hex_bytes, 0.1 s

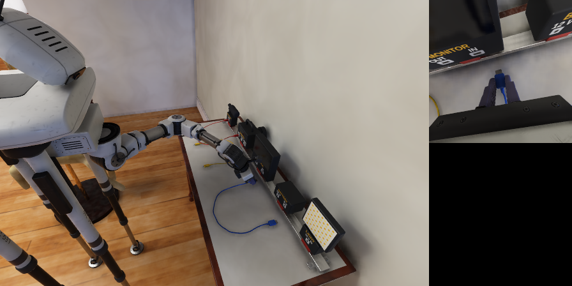R 195 754 677, 48 87 13, 25 1 -97, 20. Base. Camera 805, 1 62 79, 100 -2 0

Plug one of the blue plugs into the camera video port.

83970A7AE800800800FE1800800800
